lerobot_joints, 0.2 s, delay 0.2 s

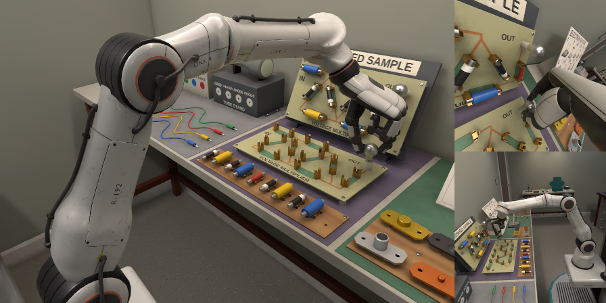R joints -2 21 78 -54 73 45, 733 -76 62, 0 -1 -100, 61 -79 0, 14, tips 21 41 176, 22 90 178, 9 64 89, -14 61 79, -31 59 72. Torso joints 258. Base. Camera 29 -460 483, 51 71 -49, 79 -61 -5
{"j1.pos": -1.8, "j2.pos": 20.7, "j3.pos": 78.1, "j4.pos": -54.3, "j5.pos": 73.0, "j6.pos": 45.1, "grip.pos": 11, "thumb_x.pos": 21.1, "thumb_y.pos": 41.4, "thumb_z.pos": 176.2, "index_x.pos": 21.6, "index_y.pos": 89.8, "index_z.pos": 177.9, "middle_x.pos": 9.4, "middle_y.pos": 64.3, "middle_z.pos": 89.3, "ring_x.pos": -14.0, "ring_y.pos": 61.2, "ring_z.pos": 79.5, "little_x.pos": -31.0, "little_y.pos": 59.2, "little_z.pos": 72.3, "t1.pos": 258.0, "forward.pos": 0.0, "left.pos": 0.0, "turn_left.pos": 0.0}

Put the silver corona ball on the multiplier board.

{"j1.pos": -1.8, "j2.pos": 20.9, "j3.pos": 77.8, "j4.pos": -54.3, "j5.pos": 73.3, "j6.pos": 44.6, "grip.pos": 10, "thumb_x.pos": 21.0, "thumb_y.pos": 40.4, "thumb_z.pos": 176.2, "index_x.pos": 21.5, "index_y.pos": 91.1, "index_z.pos": 178.0, "middle_x.pos": 9.3, "middle_y.pos": 64.4, "middle_z.pos": 89.4, "ring_x.pos": -14.2, "ring_y.pos": 61.5, "ring_z.pos": 78.9, "little_x.pos": -30.3, "little_y.pos": 59.0, "little_z.pos": 72.9, "t1.pos": 258.0, "forward.pos": 0.0, "left.pos": 0.1, "turn_left.pos": 0.0}
